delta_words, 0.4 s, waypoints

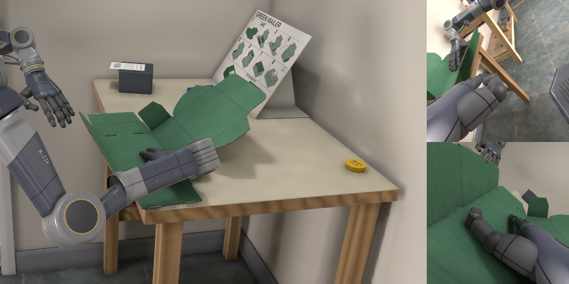R -74 635 1157, -14 95 29, -45 -32 83, 70, tips 94 65 66, 26 145 96, 4 156 99, -19 146 96, -42 122 86. L -423 590 1391, 6 100 -6, -67 9 74, 49, tips 46 -84 63, 27 -144 97, 5 -153 102, -17 -145 97, -40 -123 86. Base. Camera 1389, 4 40 92, 100 -9 0

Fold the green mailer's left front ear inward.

R right 1 down 14 near 3 tipnear 4 tipright 1 close 15t501497502i501493507m500492509r499496504l500497503 L right 10 down 1 away 4 tipaway 0 open 1t500500500i500500499m500500500r500500500l499498497 B500500500
